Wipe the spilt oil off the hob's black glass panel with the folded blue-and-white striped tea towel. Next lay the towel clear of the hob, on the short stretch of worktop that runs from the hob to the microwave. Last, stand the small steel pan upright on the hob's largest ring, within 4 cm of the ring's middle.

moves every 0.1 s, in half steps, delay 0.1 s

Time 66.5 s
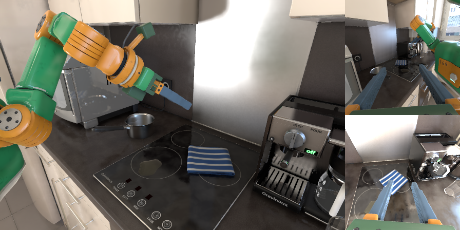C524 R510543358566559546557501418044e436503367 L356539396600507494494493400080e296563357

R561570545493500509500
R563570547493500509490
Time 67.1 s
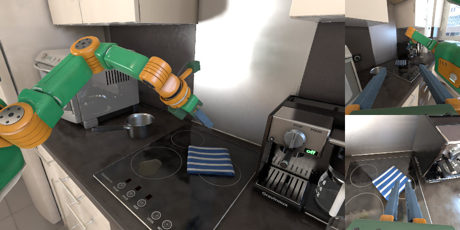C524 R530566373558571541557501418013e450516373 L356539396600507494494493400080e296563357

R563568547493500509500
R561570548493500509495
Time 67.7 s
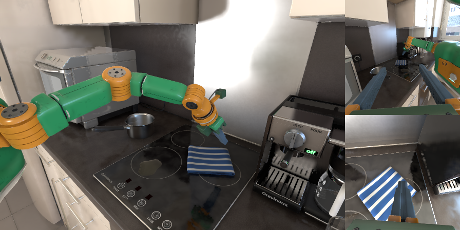C524 R547591387551579535557500418000e466534370 L356539396600507494494493400080e296563357

R508538503
R500514500
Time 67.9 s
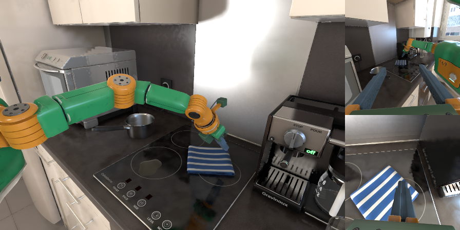C524 R549597388551578535557500418000e468538369 L356539396600507494494493400080e296563357

R497502498
hold
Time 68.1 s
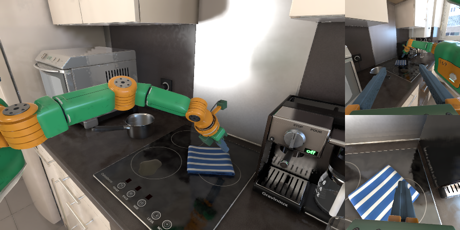C524 R549598388551578536557500418000e469540369 L356539396600507494494493400080e296563357

hold
hold
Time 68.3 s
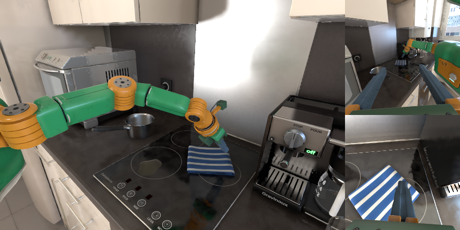C524 R549598388552578536557500418000e469540369 L356539396600507494494493400080e296563357

hold
R498498496
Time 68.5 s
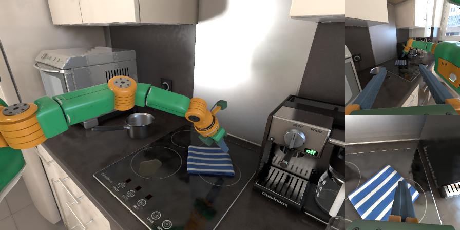C524 R549598388551578536557500418000e469540369 L356539396600507494494493400080e296563357

hold
hold
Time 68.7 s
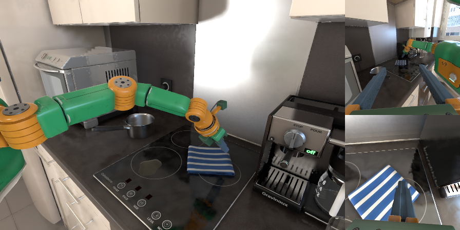C524 R549598388551578536557500418000e469540369 L356539396600507494494493400080e296563357

R497502498
R496518505500498500500
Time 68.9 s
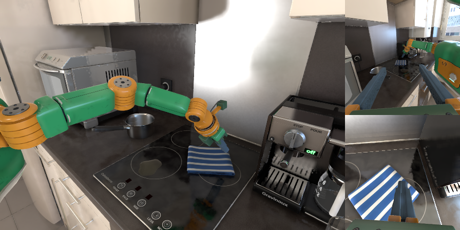C524 R549598388551578536557500418000e469540369 L356539396600507494494493400080e296563357

R497534510502496501500
R497538508
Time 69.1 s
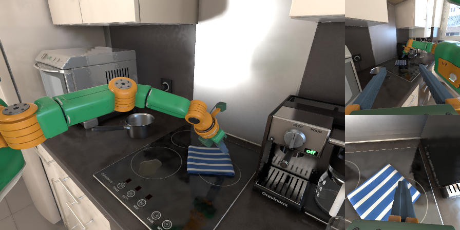C524 R549601389551578536558500418000e469541369 L356539396600507494494493400080e296563357

R498532503
R496526499
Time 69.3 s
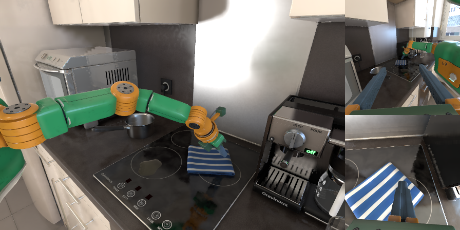C524 R549605390550578537558501419000e470543368 L356539396600507494494493400080e296563357

R497522498
R497512498
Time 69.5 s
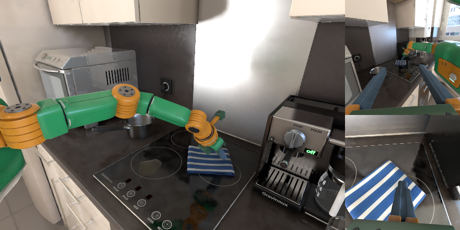C524 R549608390550578537558501419000e470545368 L356539396600507494494493400080e296563357

hold
hold
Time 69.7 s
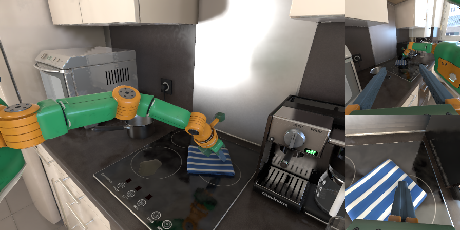C524 R549609390550578537558501419000e470546367 L356539396600507494494493400080e296563357

R497502498
R497506498
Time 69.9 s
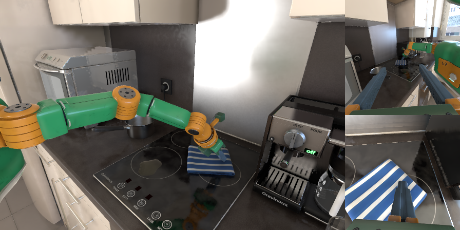C524 R549609390550578537558501419000e470546367 L356539396600507494494493400080e296563357

hold
hold
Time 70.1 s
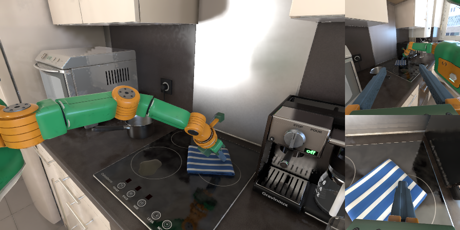C524 R549609390551578537558501419000e470546367 L356539396600507494494493400080e296563357

hold
R486506482499504502500
